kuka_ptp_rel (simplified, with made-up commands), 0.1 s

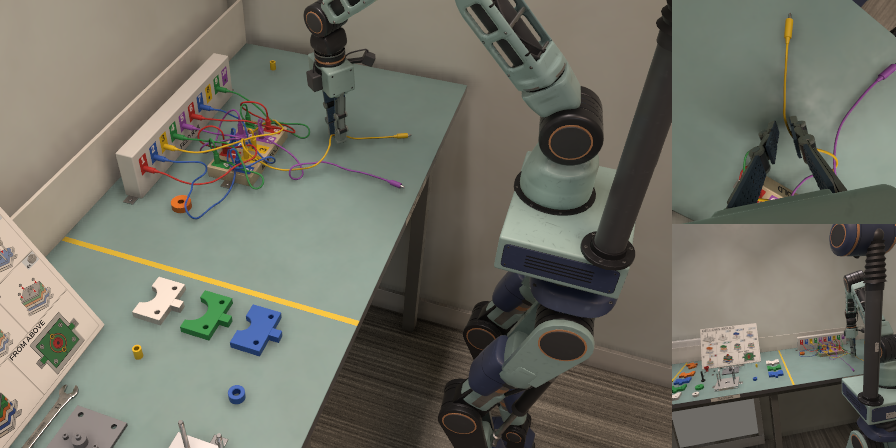R joints -7 36 -25 99 13 51 108, 512 -115 972, -6 -6 -100, -76 65 1, 22. Torso joints 405. Base. Camera 27 1138 1928, 27 -69 -68, -93 -36 0

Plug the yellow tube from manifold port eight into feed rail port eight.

PTP_REL {A1 0.81, A2 -0.46, A3 1.06, A4 -0.81, A5 -2.09, A6 1.97, A7 -5.37}
